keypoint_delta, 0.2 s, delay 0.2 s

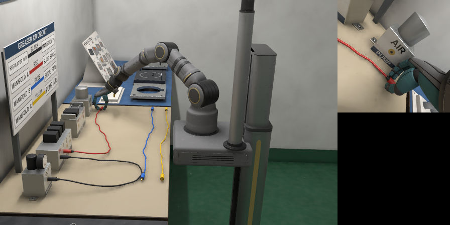R -325 723 1949, -1 100 6, -99 -2 16, 19, tips 13 23 104, 20 55 105, 6 56 104. Base. Camera 1558, 1 35 93, 100 -3 0

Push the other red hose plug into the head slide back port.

R500506500481499503519500497t502520494i499489497m499489496 B500500500
